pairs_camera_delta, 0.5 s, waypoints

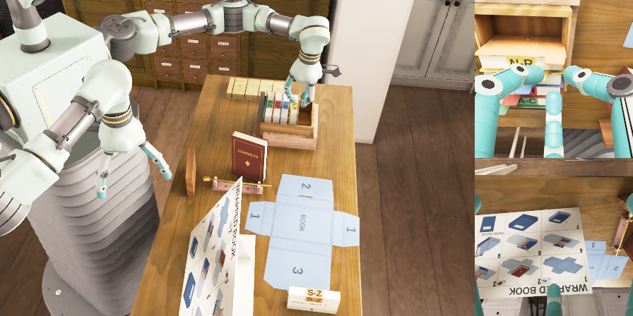R -233 26 1016, 0 69 72, 61 -57 55, 142, tips 0 -82 147, 71 41 147, -71 41 147. L 196 -183 1445, -6 68 73, 40 69 -61, 24, tips 0 20 147, 17 -10 146, -17 -10 146. Base. Camera 1098, 0 -69 -72

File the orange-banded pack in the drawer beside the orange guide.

R: position x=+0 y=+0 z=+0 | L: position x=+0 y=+0 z=+1 rotation rx=-0.5 ry=+0.1 rz=-0.1 grip=+1 thumb thumb_x=+0 thumb_y=+1 thumb_z=+0 index index_x=+0 index_y=+1 index_z=+0 middle middle_x=+0 middle_y=+0 middle_z=+0 | base forward=-5 left=+6 turn_left=-4.9
